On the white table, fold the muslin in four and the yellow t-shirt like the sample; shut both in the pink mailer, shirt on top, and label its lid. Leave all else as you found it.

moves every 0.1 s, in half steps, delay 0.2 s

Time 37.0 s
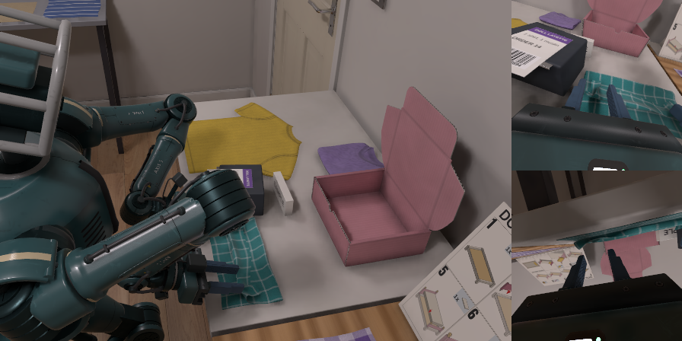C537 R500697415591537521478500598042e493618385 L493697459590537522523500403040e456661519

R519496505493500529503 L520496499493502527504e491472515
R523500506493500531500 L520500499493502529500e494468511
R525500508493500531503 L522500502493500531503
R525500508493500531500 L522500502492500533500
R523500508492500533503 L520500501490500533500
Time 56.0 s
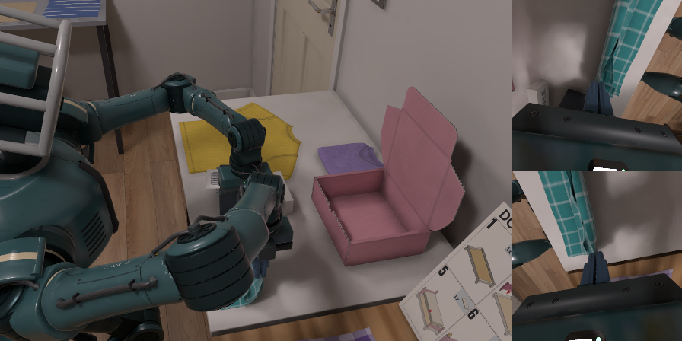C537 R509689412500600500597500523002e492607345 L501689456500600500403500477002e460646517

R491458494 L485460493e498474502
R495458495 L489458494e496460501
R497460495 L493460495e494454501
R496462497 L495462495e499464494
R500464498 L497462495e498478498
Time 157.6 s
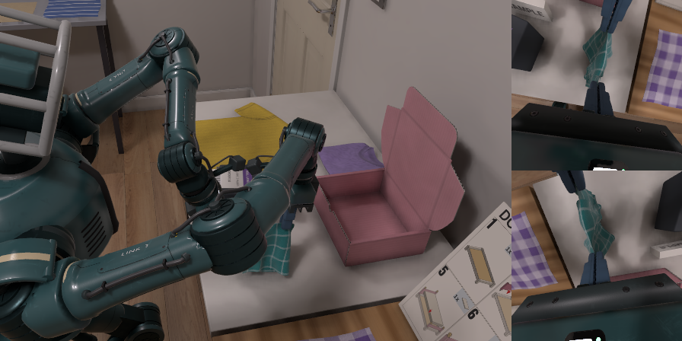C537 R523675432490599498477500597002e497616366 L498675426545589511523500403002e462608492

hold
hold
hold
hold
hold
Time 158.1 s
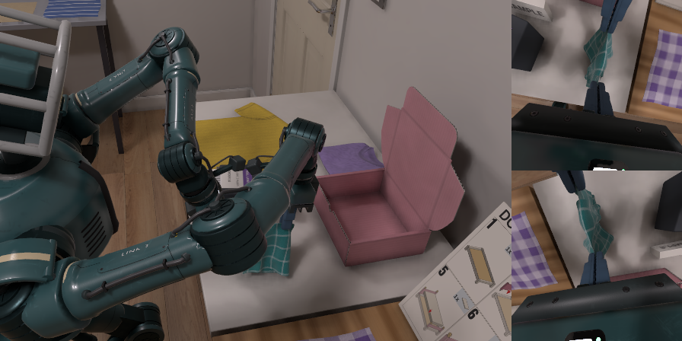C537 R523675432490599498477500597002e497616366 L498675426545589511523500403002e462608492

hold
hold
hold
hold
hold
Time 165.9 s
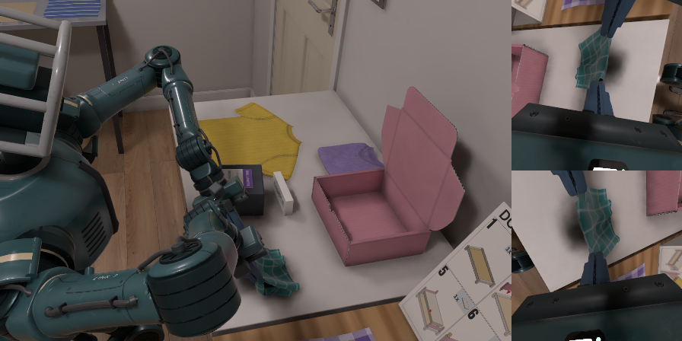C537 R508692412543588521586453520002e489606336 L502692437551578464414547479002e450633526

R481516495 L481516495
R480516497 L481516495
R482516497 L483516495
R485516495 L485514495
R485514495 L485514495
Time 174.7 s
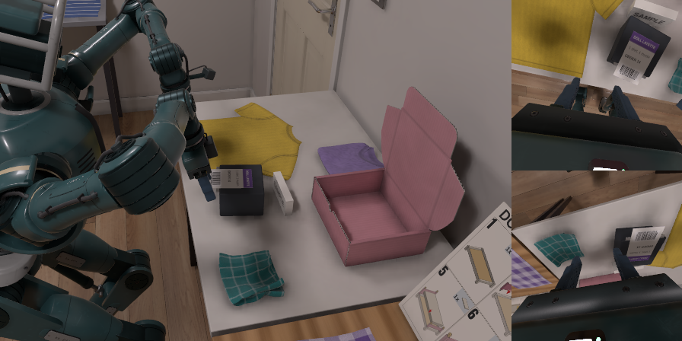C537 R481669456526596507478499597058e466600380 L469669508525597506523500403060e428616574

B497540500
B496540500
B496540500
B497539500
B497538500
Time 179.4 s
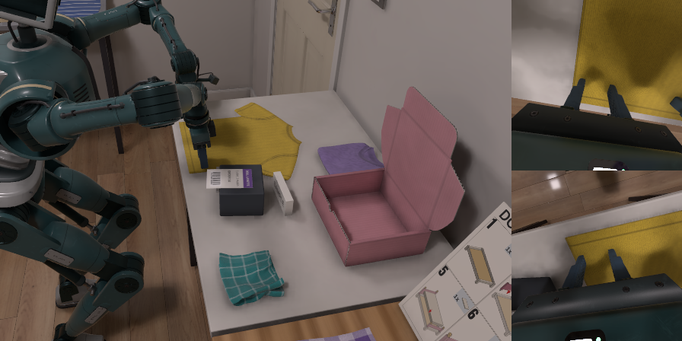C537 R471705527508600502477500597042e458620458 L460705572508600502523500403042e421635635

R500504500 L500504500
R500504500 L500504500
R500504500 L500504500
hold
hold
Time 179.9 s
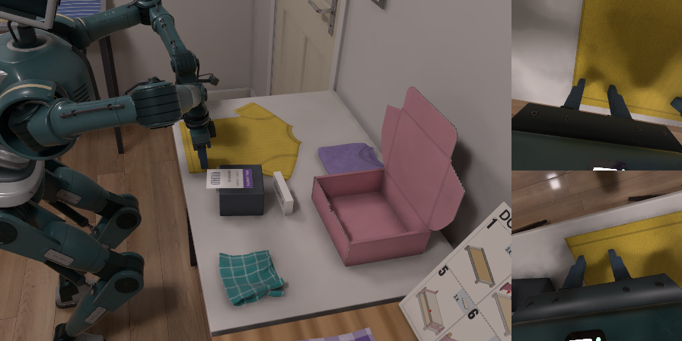C537 R471706527509600502477500597042e458620458 L460706572508600502523500403042e421635635

hold
R500504500
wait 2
R496504501 L496502499
R492504501 L492502501
R488504502 L489502502
R484504501 L488504502
R482504501 L484504501
R480504501 L479504503
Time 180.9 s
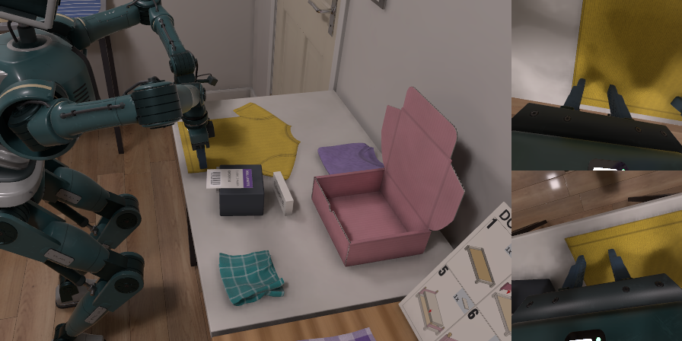C537 R470706527509600502477500597042e458620458 L459706572508600502523500403042e421635635

R480504501 L479504503
R478506500 L479504503
R478504500 L479504503
R478504500 L479504503
R480506501 L479506503
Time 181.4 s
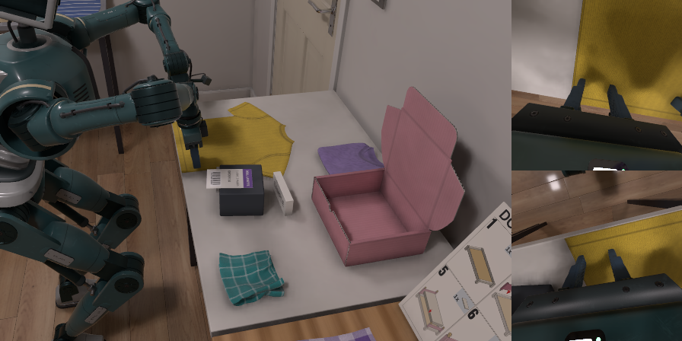C537 R465706527509600503477499597042e458619458 L454706572509600502523500403042e419635637

R480504501 L479506503
R480504501 L481504503
R482504501 L484504501
R484504501 L486506502
R488504500 L488504502
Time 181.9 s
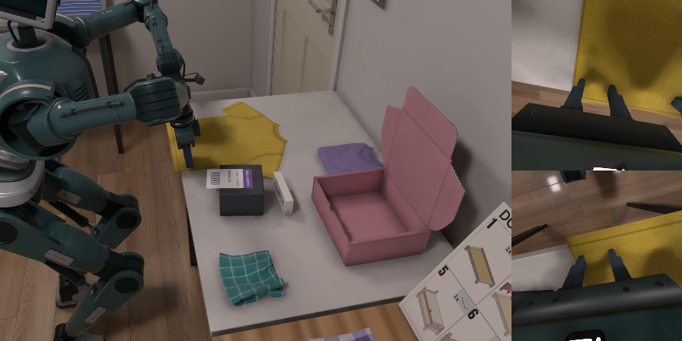C537 R460706528509600503477500597042e457618459 L449706573509600502523500403042e417635639

hold
R496504499
hold
hold
hold
hold
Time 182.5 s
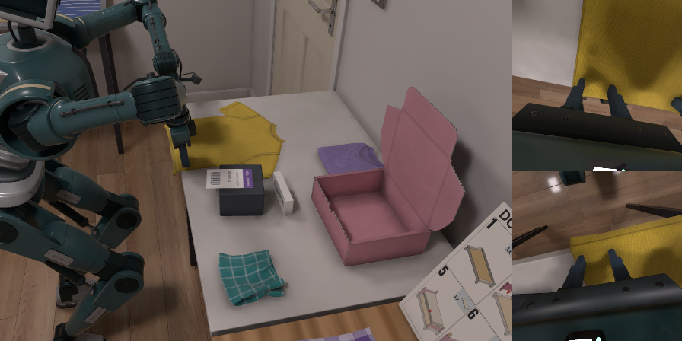C537 R458706528509600503477500597042e457618460 L447706573509600502523500403042e417635640

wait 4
R498498498502500500500 L504492501500502498500
R497492495506500501500 L508480499
R497486495510500500500 L514470498501504496500
R499484496512500500503 L519466497503506496500
R499484494514500500500 L523470496503508496500
R499486494514500500500 L526474492501508496500
R497490493516502501500 L530478489499510496500
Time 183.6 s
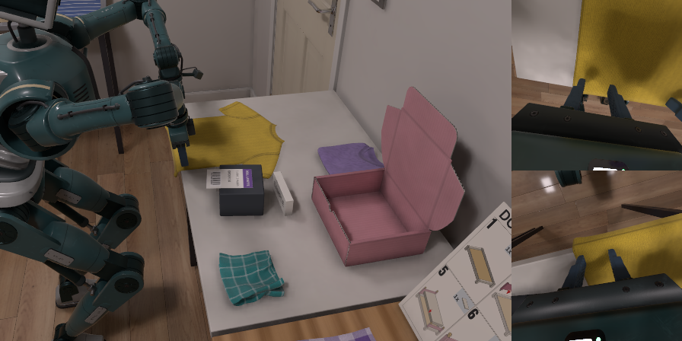C537 R457703527509599510477492597045e455618452 L450700573511599503519501402042e417632639

R497494491516502501500 L537480486499510496500
R496496489518502503500 L542480479501512496500
R494496489520502503503 L547482475501514494500
R492496487520500501500 L552482470499514494500e521488469
R492498487520500501503 L556482467499514494497
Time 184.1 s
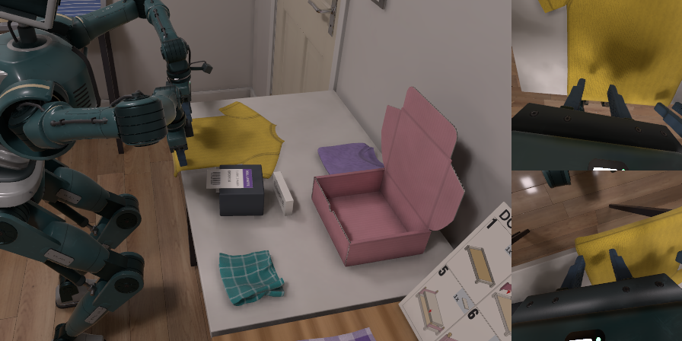C537 R457701525508597524478479595045e452621442 L459695569514599502511500401042e419630635

R492498487522502504500 L559484461499514494500
R492498487522502504500 L562488458499514494500
R492496487522502502500 L562488456499514494500
R492498488522502502503 L558490455499516494500
R492498488522500502500 L557494453499516494500
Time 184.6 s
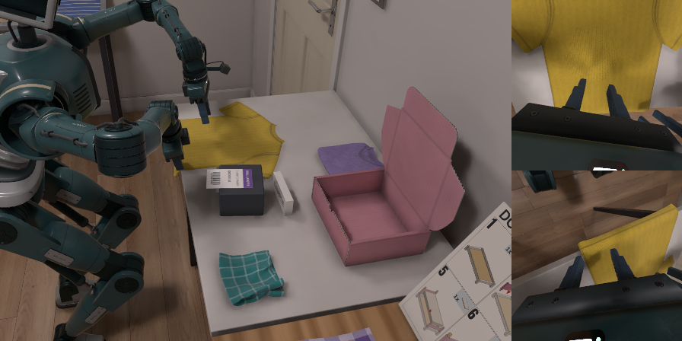C537 R455700521507590542480460589049e444628427 L474690560520598499497499400039e426629625

R494500489522500504500 L552498454499514494500
R494500489522502504500 L548502455499514494500
R493500491522502504500 L544506455499512496500e519506448
R495502493522502504500 L542510454499512496500
R497504493522500504503 L540512454499512496500
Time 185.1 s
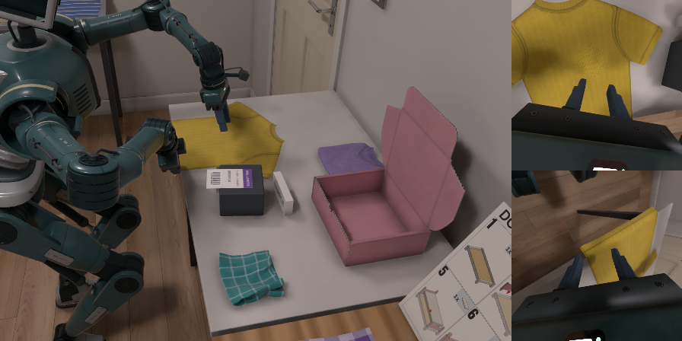C537 R453699518506579561482441579052e432638413 L490689546524597495482499402039e434632608

R497508495520500503500 L538518456499512496500
R495512495519500505500 L536520457499510496497
R494516497519500505500 L533522459499510496500
R496516497517500505500 L531522459499510496500
R498516498515500505500 L527522460499508496500
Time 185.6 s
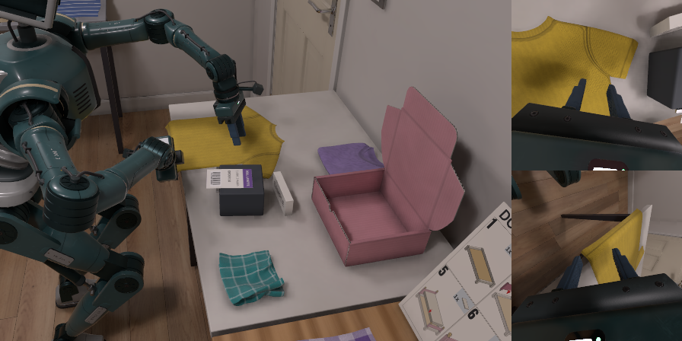C537 R452701517504568574484428567055e425643408 L499693535526596492473500404038e437636597

R500516498514500502500 L524522464498508498500
R500516500514500502500 L522522467498508498500
R500514502512500504500 L519522469500506498500
R500514502510500504500 L517520472501506496500
R499512504510500502500 L514516476
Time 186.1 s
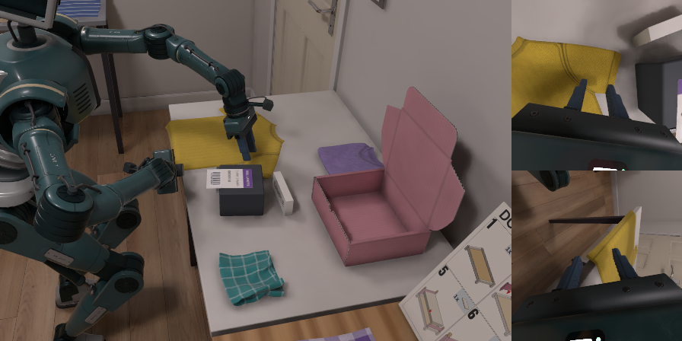C537 R451705516502555583487417555055e422647407 L507699524527596489464499407036e438643581

R500508502 L508510487498502498500
hold
L500500500
hold
hold
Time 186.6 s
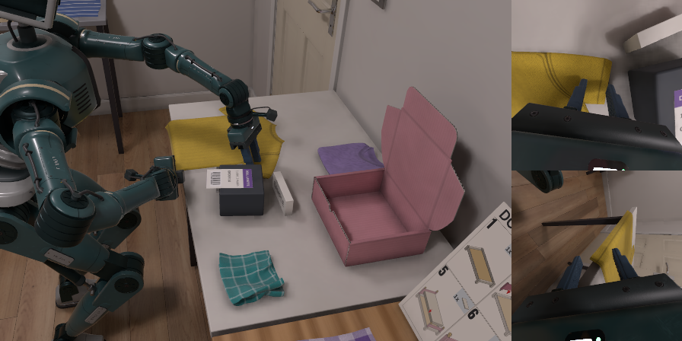C537 R451707517501551586488414551055e423649407 L509702520529595488462500408036e437645577

R501500504e500510502 L502502500
R502502511502500500500 L504504501
R502504514 L504506499
R501502516502500500500 L506506499
R501500516502500500500 L506506499
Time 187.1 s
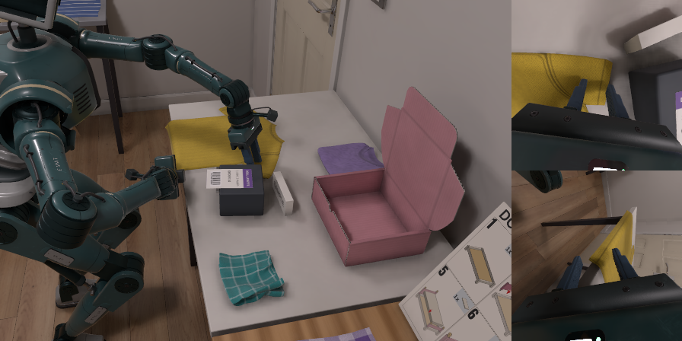C537 R452708518501550586488414550055e423650407 L510702520529595488462500408036e437646576

R501500518502500500500e511514508 L506506499502502500500
R499500518e511512508 L506506499
R497500516 L506506499
R498498514 L506506499
R498500512500500500493 L504506501
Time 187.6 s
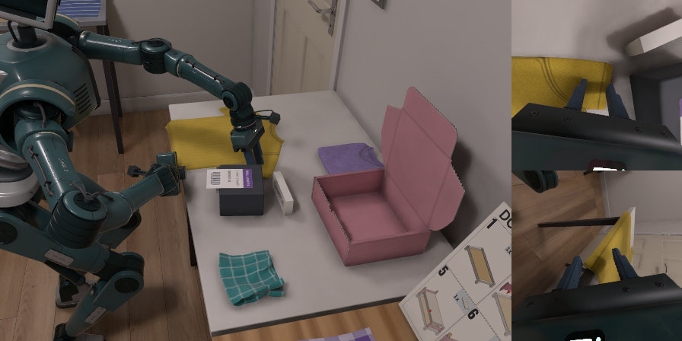C537 R452708523501549587488414549055e427652410 L511704520528595488461500408036e437647573

L502502498
R500498500500500500488
R501498496
R501498494500500500493
R501498496
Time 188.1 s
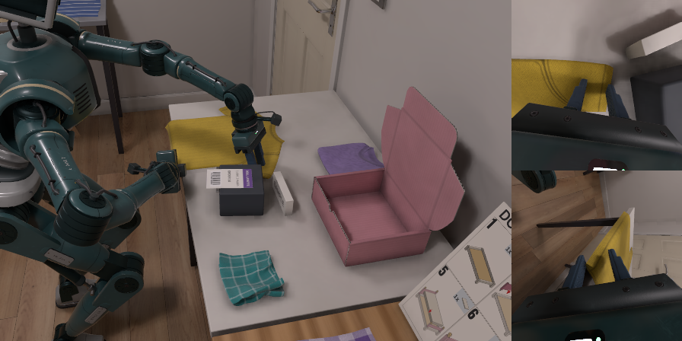C537 R452707524501549587488414549042e429652411 L512705520529595488461500408036e436648571

R501498496500500500493
R501498496
R501498496500500500493
R501498496
R501498496500500500493
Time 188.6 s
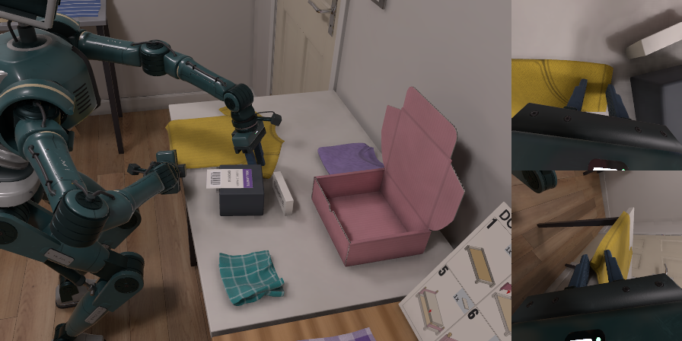C537 R452707523501549587489414549024e427652410 L512705520529595488461501408036e436648571

R501498496
R501498496500500500495
R501498496
R501498496500500500495
R501498496
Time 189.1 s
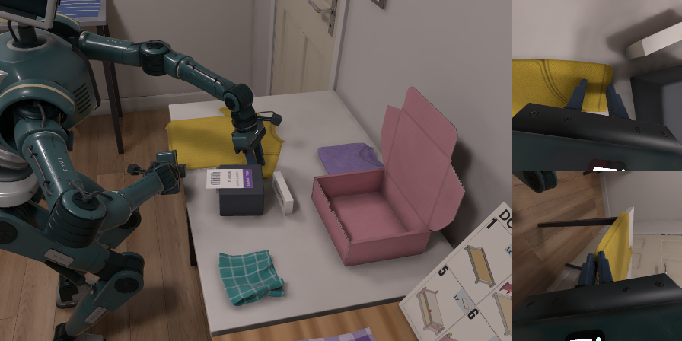C537 R452707522501549587489414549007e426652409 L512705520529595488461500408036e436648571

R503498496
hold
hold
hold
hold
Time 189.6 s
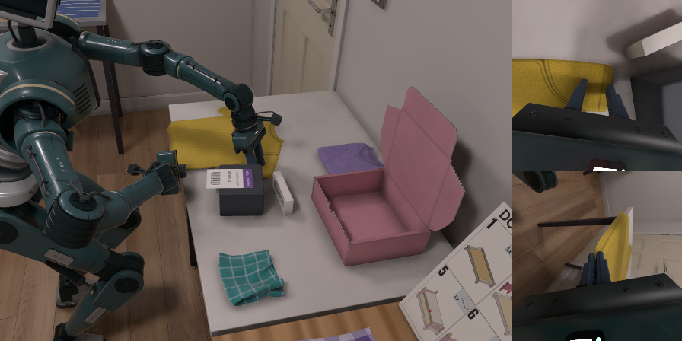C537 R452706521501549587489414549003e425652409 L512705520529595488461501408036e436648571

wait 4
L500502500
L502508502
L504510503
L504510501
hold
L500510502
L500508502
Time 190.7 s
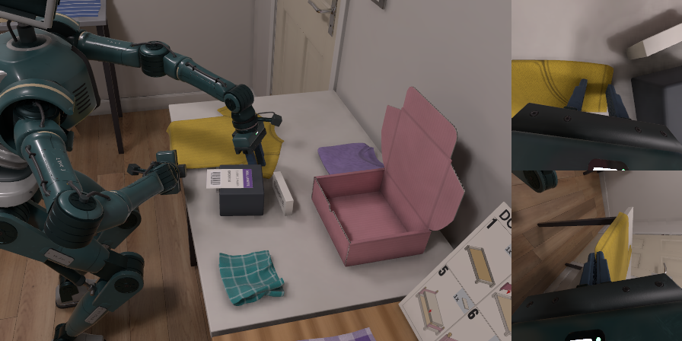C537 R452706521501549587488414549003e425652409 L512705520529595489461501408036e436648570

hold
hold
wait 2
L502508502500500502496
L501508504
L501508504500500502495
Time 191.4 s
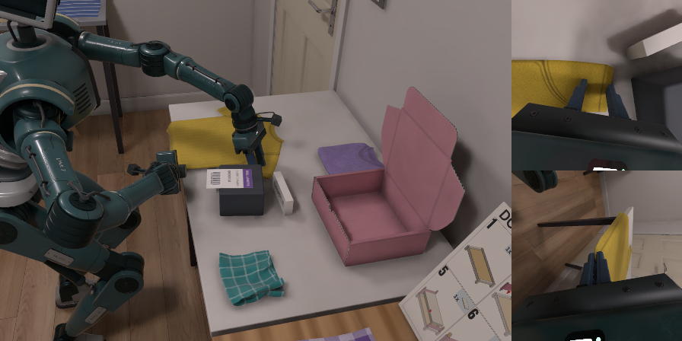C537 R452706521501549587488414549003e426652409 L512705520529595489461501408035e436648570

hold
L501508504500500500496
L503510507
L503508507500500502495
L503508507
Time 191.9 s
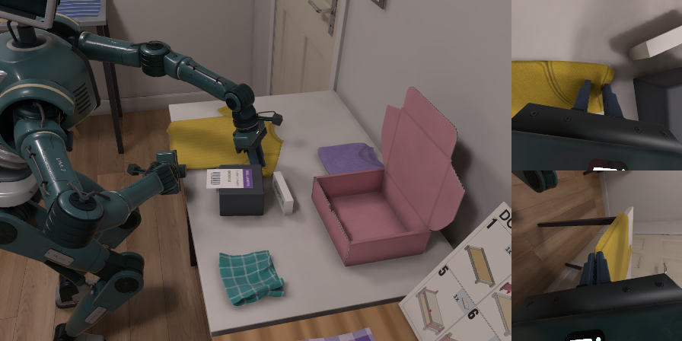C537 R452706521501549587488414549003e426652409 L513705521529595489461501408023e436648571

L501508504500500500496
L503508507
L503508507500500500496
L503510507
L501508506500500502497
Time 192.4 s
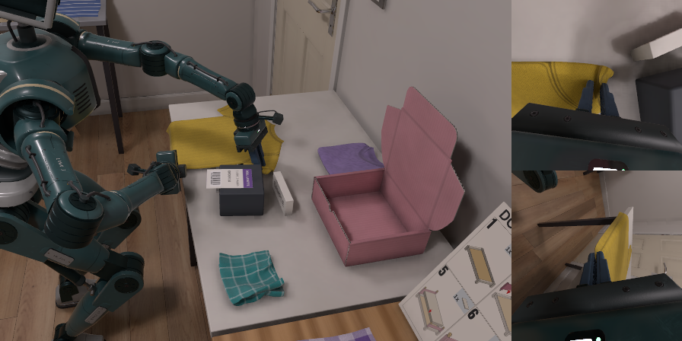C537 R452706521501549587488414549003e425652409 L514705522529595488461500408010e436649571

L503508509
L503510507
L503510507
L503508507
hold
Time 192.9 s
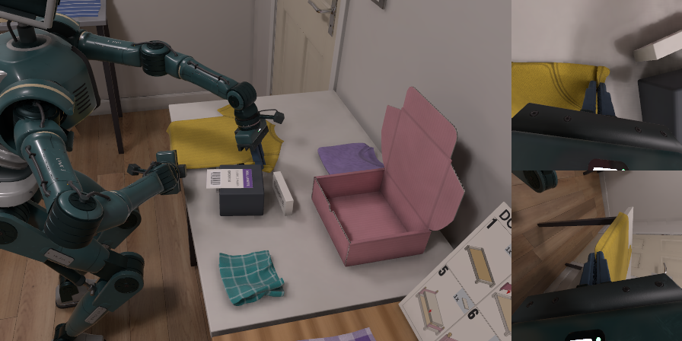C537 R452706521501549587488414549003e425652409 L514705523528595488461500408005e436649572

hold
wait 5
R500500500496500499500 L501506506502498498500
R500500500492500499500 L501502508
R500498500488500498500 L499500508500496498500
R500498500485500495500 L499496508
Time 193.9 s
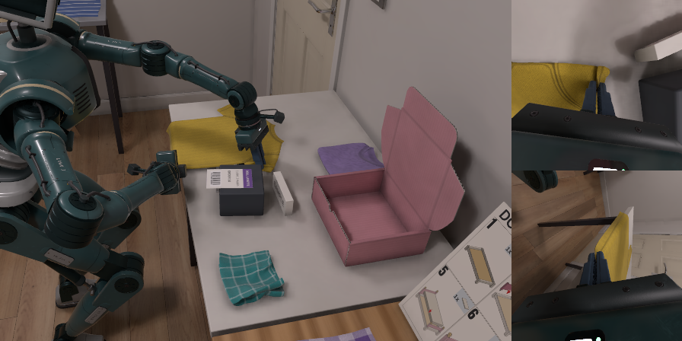C537 R452706521501550587488414550003e426651409 L514705524529595488461500408005e437649572

R500498500483498495500 L499490508500496498500
R500498500483500495500 L498488510498496498500
R500496500479500494500 L498488510496492499500
R500496502475500494500 L498486512494488499500
R502496502471500493500 L498484514492486499500
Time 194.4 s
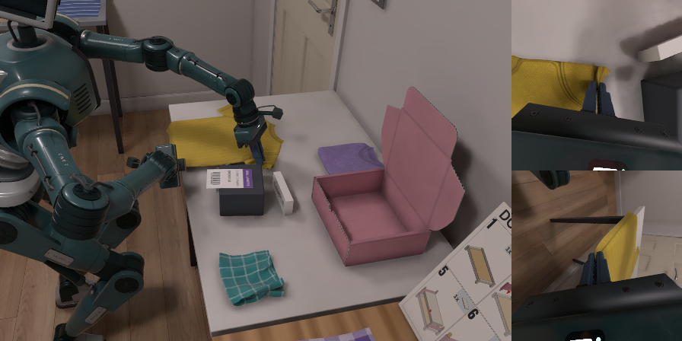C537 R452705521502561579485422561003e429648410 L514704526531595489464500407005e437647577

R502496502471500493500e536476528 L497484516492486499495
R500494502469500493500 L497484518492486499500
R500494502469500493500 L495484517490486498500
R499494504467500492500 L495482519490484500500
R501494504467500490500 L495484519490484500500
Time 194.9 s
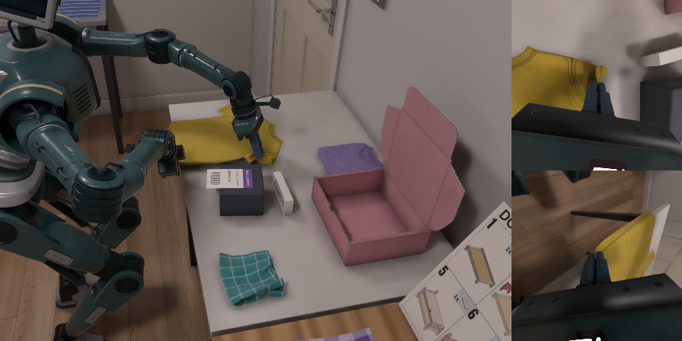C537 R452704522507581559481444580003e439641419 L513699530534593486477494403004e438645588

R501494504467500490500e547460561 L497484520490484498500
R499494504467500490500 L496484522490482498500
R499492506467500492500 L495484519490482498500
R499492508469500493500 L495486517490482498500
R497494508469500493500 L497486518490482498500
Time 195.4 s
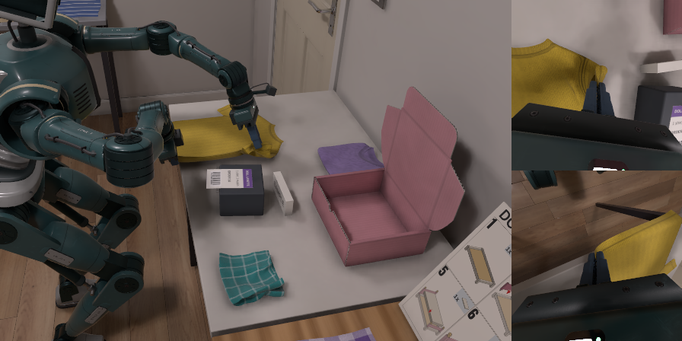C537 R452702523514594532478472593003e451631435 L511695535537591483492484402004e437643598

R497494508469500493500 L497488520488482498500e492488533
R498492510471500493500 L495488517488482498500
R498492510473500491500e514466575 L495488517490482498500
R499494508475500494500 L496490513492484499500
R499494508477500494500 L496490513492486499500
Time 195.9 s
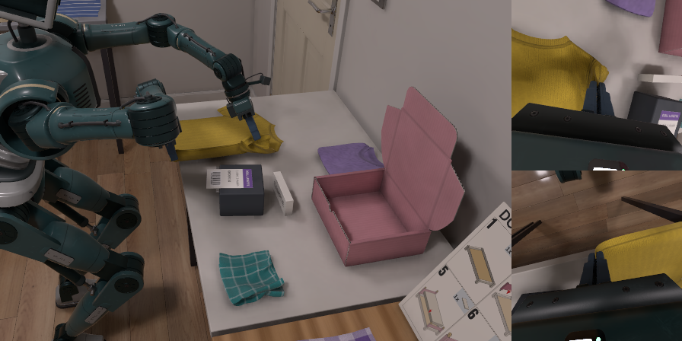C537 R451701525519598507477498597003e457624452 L510692540542589480507475403004e436640605

R498494510479500494500 L498490514492488499500
R499496508481500495500 L498492512494488497500
R499496506485500495500 L498494512496490497500
R497496506487500496500 L499496508496492499500
L499496506
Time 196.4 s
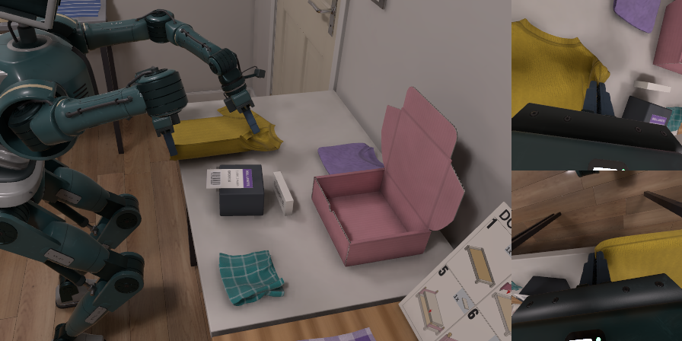C537 R451699528525596485478521595003e459618471 L509689543546586480519468407004e434639611

L500500502498498500500
hold
hold
R500500500 L500500500
hold
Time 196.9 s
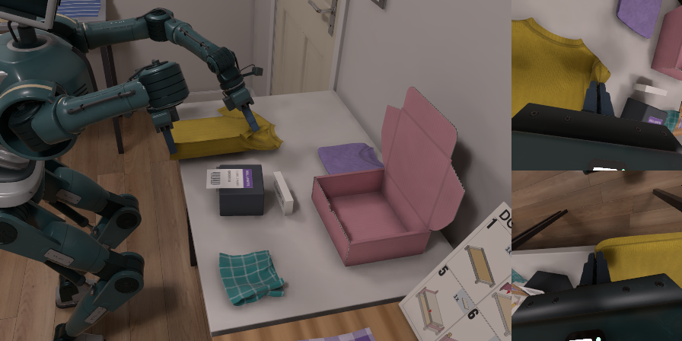C537 R450699528526595481478525594003e459618474 L509688545547586479522466408004e434640612

hold
R500502502494500499500 L500500502498496500500
R499502506488500498500 L499502506494494499500
R498504510484500497500 L496504512492492499500
R498504510483500495500 L496506513490490500500
R498504512481500495500 L498508514488490500500
R498504512479500494500 L495510515488488498500
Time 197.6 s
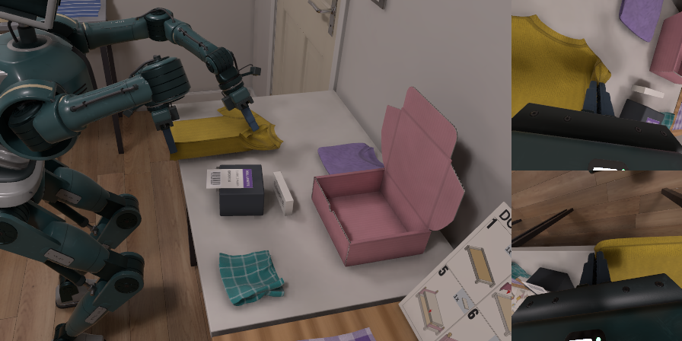C537 R450699530527592473478533592003e459618479 L509689546549584478526462411004e433640614

R498504512477498494500 L495510519488486498500
R498504510475498494500 L495512519486486498500
R498504510477500494500 L497514520484486499500
R497506508481500495500 L496516524484486499500
R497504508485500495500 L494514523484486497500
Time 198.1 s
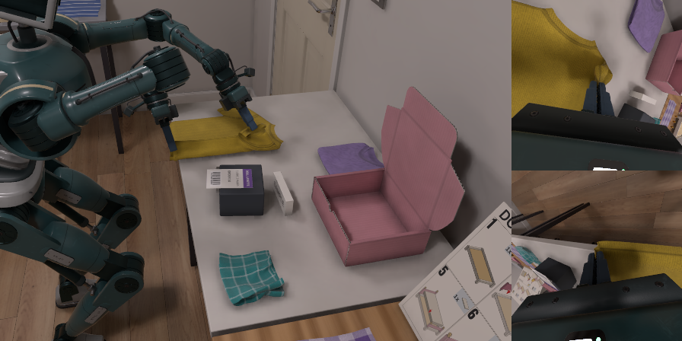C537 R450701532532583454480553582003e457619495 L507692551553581474535451420004e430644621

R499504508486500498500 L494516523484486497500e483510530
R499504506488500498500e489504531 L496518526486484498500e481512527
R499504504490500496500 L496520526486486498500
R499502504490500496500 L494520523486488498500
R499504504490500498500 L494522523486488498500
